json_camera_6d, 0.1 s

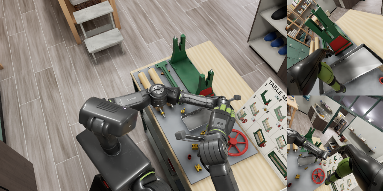R 251 101 914, 22 25 94, 31 -93 18, 96, tips 15 -12 123, 21 106 124, 4 106 125, -13 107 122, -28 104 102. L 346 74 1393, 11 56 82, 40 73 -55, 96, tips 15 18 120, 21 -112 121, 4 -113 122, -13 -113 118, -28 -109 99. Base. Camera 1310, -11 -56 -82
{"right": {"position": [0.251, 0.101, 0.914], "rotation": [-0.924, -0.251, 0.287, 0.309, -0.935, 0.177], "gripper": 0.096, "thumb": [0.015, -0.012, 0.123], "index": [0.021, 0.106, 0.124], "middle": [0.004, 0.106, 0.125], "ring": [-0.013, 0.107, 0.122], "little": [-0.028, 0.104, 0.102]}, "left": {"position": [0.346, 0.074, 1.393], "rotation": [0.908, -0.393, 0.145, 0.404, 0.732, -0.548], "gripper": 0.096, "thumb": [0.015, 0.018, 0.120], "index": [0.021, -0.112, 0.121], "middle": [0.004, -0.113, 0.122], "ring": [-0.013, -0.113, 0.118], "little": [-0.028, -0.109, 0.099]}, "base": [0.000, 0.000, 0.000]}

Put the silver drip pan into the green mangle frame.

{"right": {"position": [0.252, 0.101, 0.914], "rotation": [-0.924, -0.251, 0.288, 0.309, -0.935, 0.177], "gripper": 0.096, "thumb": [0.015, -0.012, 0.123], "index": [0.021, 0.106, 0.124], "middle": [0.004, 0.106, 0.125], "ring": [-0.013, 0.107, 0.122], "little": [-0.028, 0.104, 0.102]}, "left": {"position": [0.348, 0.079, 1.399], "rotation": [0.909, -0.391, 0.144, 0.403, 0.733, -0.548], "gripper": 0.096, "thumb": [0.015, 0.019, 0.120], "index": [0.021, -0.111, 0.120], "middle": [0.004, -0.112, 0.121], "ring": [-0.013, -0.113, 0.118], "little": [-0.028, -0.111, 0.097]}, "base": [0.000, 0.000, 0.000]}
